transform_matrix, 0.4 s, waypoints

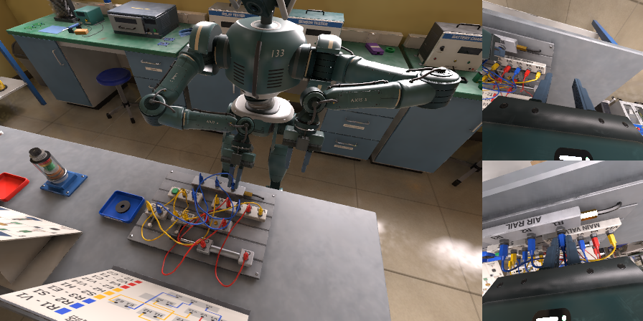R 416 -3 67, 67 -1 -75, 1 100 0, 13. L 369 190 175, 32 0 -95, 0 100 0, 40. Base. Camera 860 141 710, -65 -17 -74, -27 96 1
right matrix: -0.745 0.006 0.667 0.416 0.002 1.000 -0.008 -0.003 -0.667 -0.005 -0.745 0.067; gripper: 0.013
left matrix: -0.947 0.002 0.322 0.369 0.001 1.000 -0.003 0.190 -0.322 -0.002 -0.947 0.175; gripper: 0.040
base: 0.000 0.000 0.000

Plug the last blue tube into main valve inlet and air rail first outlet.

right matrix: -0.753 0.004 0.658 0.416 -0.001 1.000 -0.007 -0.003 -0.658 -0.006 -0.753 0.059; gripper: 0.000
left matrix: -0.947 0.002 0.321 0.370 0.001 1.000 -0.003 0.190 -0.321 -0.003 -0.947 0.175
